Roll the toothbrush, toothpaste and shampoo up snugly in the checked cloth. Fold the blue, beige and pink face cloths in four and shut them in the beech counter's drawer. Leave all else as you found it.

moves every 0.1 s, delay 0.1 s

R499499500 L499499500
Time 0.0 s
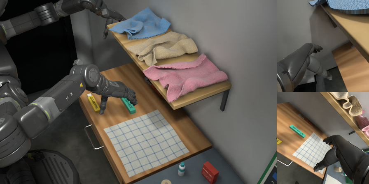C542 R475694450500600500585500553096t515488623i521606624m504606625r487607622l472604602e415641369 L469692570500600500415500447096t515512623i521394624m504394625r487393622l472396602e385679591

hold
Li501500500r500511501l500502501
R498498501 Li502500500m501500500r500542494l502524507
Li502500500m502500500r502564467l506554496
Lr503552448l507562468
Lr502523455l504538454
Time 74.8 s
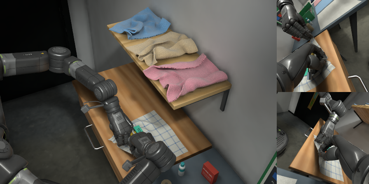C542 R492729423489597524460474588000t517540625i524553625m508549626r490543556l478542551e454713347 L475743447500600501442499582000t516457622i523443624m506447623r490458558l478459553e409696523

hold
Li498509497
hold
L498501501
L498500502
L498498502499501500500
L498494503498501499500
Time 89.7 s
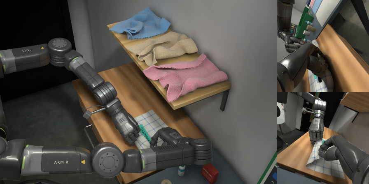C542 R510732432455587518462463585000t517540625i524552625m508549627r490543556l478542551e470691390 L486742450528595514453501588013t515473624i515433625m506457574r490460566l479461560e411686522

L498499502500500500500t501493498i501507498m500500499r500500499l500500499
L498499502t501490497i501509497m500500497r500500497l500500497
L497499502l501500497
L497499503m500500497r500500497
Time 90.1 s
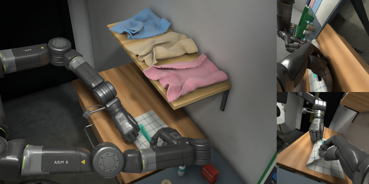C542 R510732432455587518462463585000t517540625i524552625m508549627r490543556l478542551e470691390 L486742450528595514453501588000t515462622i516444623m506457572r490460564l479461558e411686523

Lt500496499i500503499m500500497r500500497l501499498
L498499502i500503499m500500497l500500498
L498498502t501496499i501504499m500500497r500500497l500500498
L498498503t501495499i501505499m500500497r500500497l500500498
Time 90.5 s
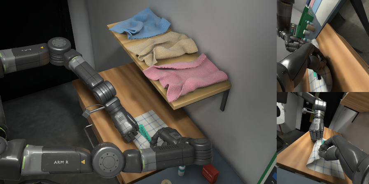C542 R510732432455587518462463585000t517540625i524552625m508549627r490543556l478542551e470691390 L485743451528595514452501588000t516460622i517446623m506456569r490460561l479460555e410686524

Lm500500497l500499498
L498499501t501493498i501506498m500500497r500499497l500499498
Lm500500497l500499498
Lt500495498m500499498
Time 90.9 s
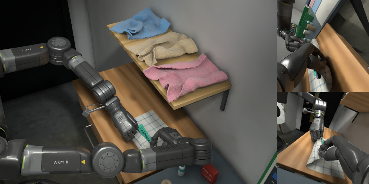C542 R510732432455587518462463585000t517540625i524552625m508549627r490543556l478542551e470691390 L485742452528595514452501588000t516459623i517446624m507456565r490459558l479459553e410686524

Lt500497499i500504499m500499498r499499499l500499499
Lt500496499l500499499
Lt500494498i500505498r499499499
Lt501493498i501506498r500498499
Li501507498
Lt501494498i501506498
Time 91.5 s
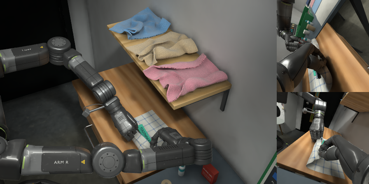C542 R510732432455587518462463585000t517540625i524552625m508549627r490543556l478542551e470691390 L485742452528595514452501588000t516457622i517448623m507455563r490458556l478458551e410686524

Lt501493497i501507497
Lt501490496i502510496
Lt499503502i499497502m500501512r500503510l501503509
Lt500501502i500499502
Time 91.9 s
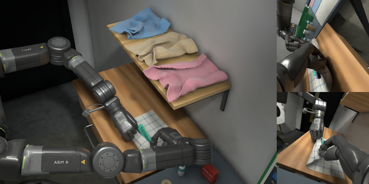C542 R510732432455587518462463585000t517540625i524552625m508549627r490543556l478542551e470691390 L485742452528595514452501588000t515458622i517448624m507455563r490457556l478458551e410686524

Li500500502
Lt500497500i500503500
L497499500t500495500i500505499
L496498499i501506498
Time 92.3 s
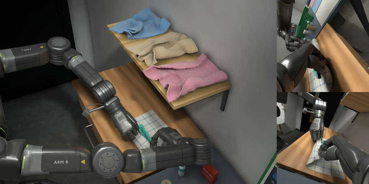C542 R510732432455587518462463585000t517540625i524552625m508549627r490543556l478542551e470691390 L485742452528595514453501588000t515460625i517447626m507456574r490460566l479461560e410686524

L493496499t501494500
L491495500t501494499i501503499
L489493500t501490496i501510497m500500498r500500499l500500499e498493505
L488492501t502482493i503518493m500500497r500500497l500500497
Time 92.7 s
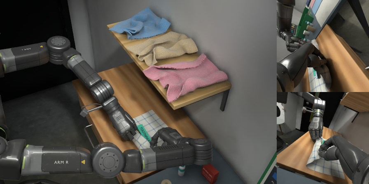C542 R510732432455587518462463585000t517540625i524552625m508549627r490543556l478542551e470691390 L483741451528595514453501588000t515459626i517447626m507456575r490460566l479461560e409685526

L487490503501500500500t502480492i504522491m500500497l501500497
L487490504m500500497r500500497
L490491504m500500497r500500497l501499497
L494495503m500500497
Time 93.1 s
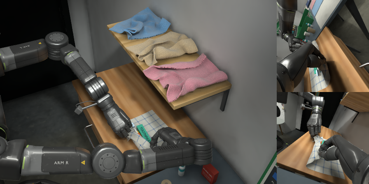C542 R510732432455587518462463585000t517540625i524552625m508549627r490543556l478542551e470691390 L478738452528595515453500588000t513458625i517449625m507456571r490460563l479461557e408682529

Lt502495498i501504499m500500497r500499498
Lm500500499r500499500l500500501
Lt502494498i501505499m500500502r500500502
Lm500500501r500499500l499500500
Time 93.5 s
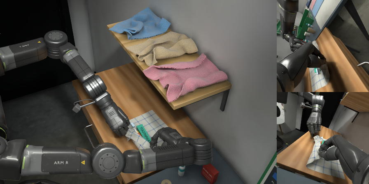C542 R510732432455587518462463585000t517540625i524552625m508549627r490543556l478542551e470691390 L477737453528595515452500588000t514459625i517449626m507456568r490459561l479460555e407681530

Lt501495498i500503499r499500500l500499500
Lt501497499i500501500m500500501r500500501l500500501
Lm500500502r500501503l501501502
Lt501495498i501502499m500500503
Lt501494498i501504499m500500501r500500501
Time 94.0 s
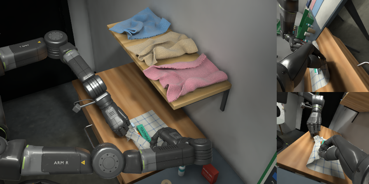C542 R510732432455587518462463585000t517540625i524552625m508549627r490543556l478542551e470691390 L477737453528595515452500588000t514460625i517448626m507456570r490459563l479461557e407681530

Li501505498m500500499r500500499l500500499
Li501505498
L497497500499498500500t501501499i500499500l500499500
L495496499498496500500t501511500i499489501m500500502r500500502l500500502
L493494498496493500500t500518500i498481501m500500504l501501502
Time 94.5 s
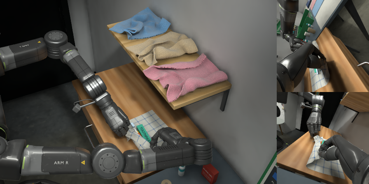C542 R510732432455587518462463585000t517540625i524552625m508549627r490543556l478542551e470691390 L476737453527595515452500588000t514459624i518448626m507456570r490460562l479461556e407681530

L492492497494491500500t500516500i498484500l500501502
L491491497493489499500r500500502l500500502
L490491497493489500500
L490491497494489500500t500501500
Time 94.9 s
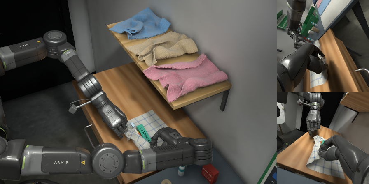C542 R510732432455587518462463585000t517540625i524552625m508549627r490543556l478542551e470691390 L474734451526596511441507580018t515476624i516430626m507456574r490460565l478461559e405683532

L492491497494490500500
L493494497495492500500t500499500
L495496499497495500500
L496497500499497500500
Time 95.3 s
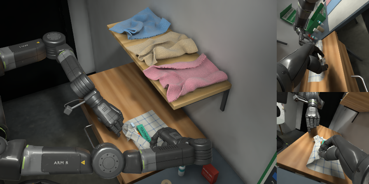C542 R510732432455587518462463585000t517540625i524552625m508549627r490543556l478542551e470691390 L470731450525597506430513570019t515477624i515430626m507456574r490460566l478461560e404685533

L498498500
hold
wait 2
Lt500504501i500494501m499500504
Lt500515502i502484502m499497521
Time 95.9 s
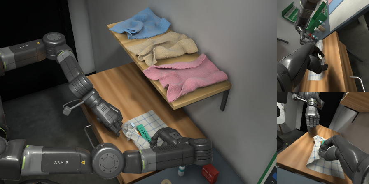C542 R510732432455587518462463585000t517540625i524552625m508549627r490543556l478542551e470691390 L470731450524597506428514568018t515476624i515430626m507456574r490460566l478461560e404686533

Lt500527501i505472500m498477542
Lt500531498i505472497m499446545
Lt501523497i506480496m500447529
Lm502460509
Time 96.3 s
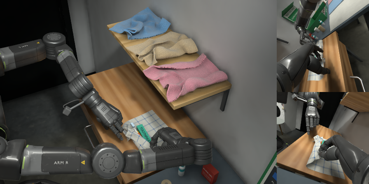C542 R510732432455587518462463585000t517540625i524552625m508549627r490543556l478542551e470691390 L470731450524597506428514568067t515500626i519403627m504435616r490460566l478461560e404686533

Lt500504499i503496499m502482500
hold
Lt500498501i501503501m500503500
L498499500499499499500t500492501i500508501m500511500
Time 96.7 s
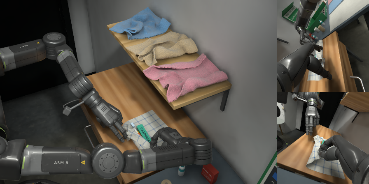C542 R510732432455587518462463585000t517540625i524552625m508549627r490543556l478542551e470691390 L470731450524597506428514568096t515512623i524394624m506395625r490460566l478461560e404686533

L498498500499498499500t500488501i500512501m500512500
L497497499498496499500t500486501i500513500m500511500
L496497498497494498500i500511500m500512500
L496497498495492496500i500511500m500512500
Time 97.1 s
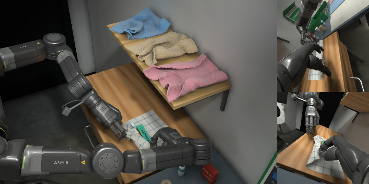C542 R510732432455587518462463585000t517540625i524552625m508549627r490543556l478542551e470691390 L470730449525597505426516566080t515501625i524407626m506407625r490460566l478461560e404687533

L496496498494491495500t500498498i500512500m500512500
L495496498494491496500t500493499i500512500m500512500
L496498498495491496500t500490500i500512500m500512500
L497498498495491495500t500489500i500505500m500505500e499512497
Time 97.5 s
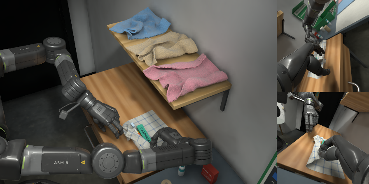C542 R510732432455587518462463585000t517540625i524552625m508549627r490543556l478542551e470691390 L468729448530595501420525555057t515494624i524421625m506422626r490460566l478461560e402692534

L496498497495491495500t500489500i500505500m500505500
L496499498495491495500t500489500i500504500m500502500
L497499498495491495500t500499499m500504499l501500499
L497499498496491495500t500494499i500506499m500505499r500500498l501500498
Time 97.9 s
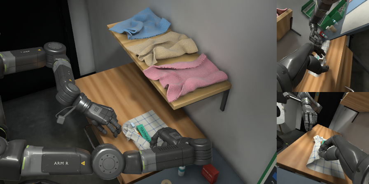C542 R510732432455587518462463585000t517540625i524552625m508549627r490543556l478542551e470692389 L468729447537593498416534541036t515480625i524429626m506430626r490460566l478461560e401698533

L497499498496491495500t500497500i500501500m501500500r500501500l501500500
L498499499495491494500t500495500i500502500m500501500r499500500
L498499499495491494500t500500501i500498500m500497500r500500501l500500501
L498500499496492494500t499500500i500498500
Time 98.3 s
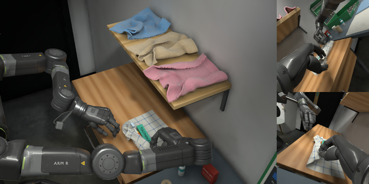C542 R510732432455587518462463585000t517540625i524552625m508549627r490543556l478542551e470692389 L467729446544590497414543527028t515476624i524433625m507432625r490460565l479461559e401705530

L499500499497492494500
L499501499497491494500
L499502499497491494500e500512490
L500504500498491493500
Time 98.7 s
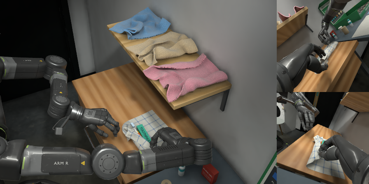C542 R510732432455587518462463585000t517540625i524552625m508549627r490543556l478542551e470692389 L468729446552585498415552513030t515476624i524431625m506430625r490460566l479461560e400712526

L500504500498491493500
L500505499498491493500
L500505499499491493500
L501506500499491493500
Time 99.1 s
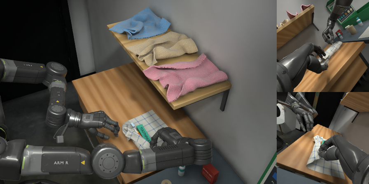C542 R510732432455587518462463585000t517540625i524552625m508549627r490543556l478542551e470691390 L468731445560580503420560500030t515476624i524431625m506430625r490460566l479461560e400718521

L501506500499491493500
L501505501500492493500e501507488
L501504500500493494500
L501503501500495496500
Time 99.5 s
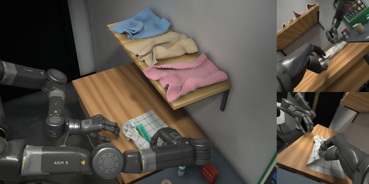C542 R510732432455587518462463585000t517540625i524552625m508549627r490543556l478542551e470691390 L469733446567573510427568490030t515476624i524431625m506430625r490460566l479461560e399722515

L500502500500497498500
L499500500
hold
hold
